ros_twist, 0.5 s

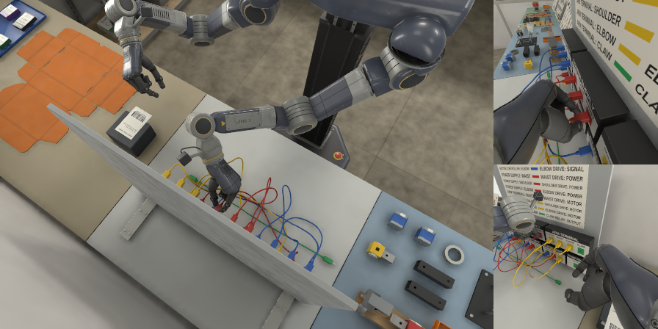R 414 -364 273, -1 62 -79, 96 23 17, 12, tips 15 28 124, 15 66 125, 7 44 75, -9 40 66, -22 40 59. L 595 -33 181, 56 3 -83, 5 -100 -1, 1, tips 11 -37 123, 16 -60 126, 7 -45 62, -10 -43 56, -22 -42 51. Base. Camera 738 181 1056, -31 -23 -92, -54 84 -3

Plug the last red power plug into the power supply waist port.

right_twist: {linear: {x: 0.001, y: 0.000, z: -0.001}, angular: {x: 0.00, y: 0.00, z: 0.00}}
right_gripper: {position: 0.013}
right_thumb: {thumb_x: 0.000, thumb_y: 0.000, thumb_z: 0.000}
right_index: {index_x: 0.000, index_y: 0.000, index_z: 0.000}
right_middle: {middle_x: 0.000, middle_y: 0.000, middle_z: 0.000}
right_ring: {ring_x: 0.000, ring_y: 0.000, ring_z: 0.000}
right_little: {little_x: 0.000, little_y: 0.000, little_z: 0.000}
left_twist: {linear: {x: -0.009, y: 0.005, z: 0.001}, angular: {x: 0.00, y: 0.00, z: 0.00}}
left_gripper: {position: 0.006}
left_thumb: {thumb_x: -0.019, thumb_y: 0.072, thumb_z: 0.032}
left_index: {index_x: -0.015, index_y: -0.083, index_z: 0.039}
left_middle: {middle_x: 0.000, middle_y: 0.000, middle_z: 0.000}
left_ring: {ring_x: 0.000, ring_y: 0.000, ring_z: 0.000}
left_little: {little_x: 0.000, little_y: 0.000, little_z: 0.000}
cmd_vel: {linear: {x: 0.001, y: 0.000}, angular: {z: -0.001}}
